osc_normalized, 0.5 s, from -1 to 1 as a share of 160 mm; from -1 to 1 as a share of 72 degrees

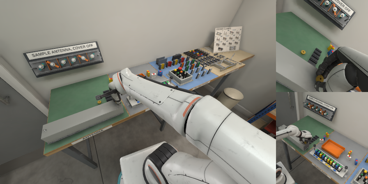R 456 121 107, 2 1 -100, 99 13 2, 16, tips 22 49 176, 34 85 178, 9 88 177, -14 59 80, -31 59 72. Base. Camera 17 131 611, 67 -23 -71, -32 -95 0

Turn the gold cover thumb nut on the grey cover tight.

[0.009, 0.004, 0.006, 0.002, -0.003, -0.381, 0.98, 0.000, 0.000, 0.000, 0.000, 0.000, 0.000, 0.000, 0.000, 0.000, 0.000, 0.000, 0.000, 0.000, 0.000, 0.000, 0.000, 0.000, 0.000]
